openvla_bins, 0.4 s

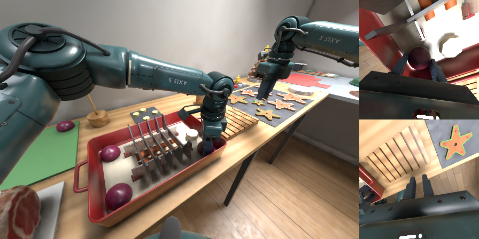R 327 -92 471, -1 82 57, 95 -17 26, 18. L 91 89 415, -1 82 57, 11 -56 82, 56. Base. Head -3 34. Camera 339, 0 -83 -56

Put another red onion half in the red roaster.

128 128 128 128 128 128 42 128 127 128 127 127 127 165 128 128 128 128 128
